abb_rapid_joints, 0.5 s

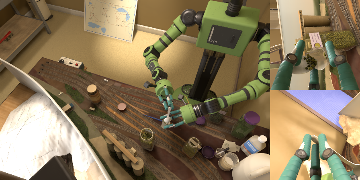R joints 41 36 -31 99 14 -8 -115, 671 -145 301, 83 46 32, 56 -70 -45, 15. L joints 87 8 -97 58 -60 13 -88, 687 -150 168, 51 -79 -33, -60 -5 -80, 41. Torso joints 796. Camera 1095 -78 1069, -49 -26 -83, -39 92 -6
T_ROB_R: MoveAbsJ [41.1,35.7,-31.2,99.5,13.8,-8.5,-115.3], vmax, fine, tool0;
T_ROB_R: g_MoveTo 15.1;
T_ROB_L: MoveAbsJ [87.4,7.8,-97.2,58.2,-59.7,13.4,-87.7], vmax, fine, tool0;
T_ROB_L: g_MoveTo 41.4;
Set_torso [795.7];

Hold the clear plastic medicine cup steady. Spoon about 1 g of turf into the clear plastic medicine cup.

T_ROB_R: MoveAbsJ [30.4,27.0,-20.7,97.1,6.7,7.3,-119.4], vmax, fine, tool0;
T_ROB_R: g_MoveTo 12.1;
T_ROB_L: MoveAbsJ [87.5,7.8,-97.3,58.3,-59.7,13.3,-87.6], vmax, fine, tool0;
T_ROB_L: g_MoveTo 39.5;
